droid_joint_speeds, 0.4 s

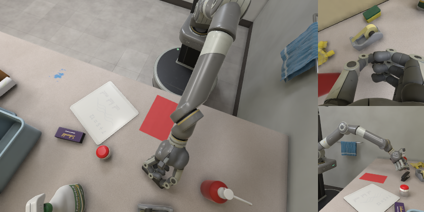R joints -21 47 -17 69 22 24 90, 922 164 86, 71 13 -69, -12 -95 -30, 0, tips 0 0 175, 30 14 132, 0 14 132, -30 14 132. Torso joints 481. Camera 928 98 739, -38 -12 -92, -45 89 7

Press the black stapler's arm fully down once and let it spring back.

[0.02, 0.07, 0.05, 0.01, 0.05, -0.11, -0.01, 1.00, 0.000, 0.000, 0.000, 0.000, 0.000, 0.000, 0.000, 0.000, 0.000, 0.000, 0.000, 0.000, 0.000]
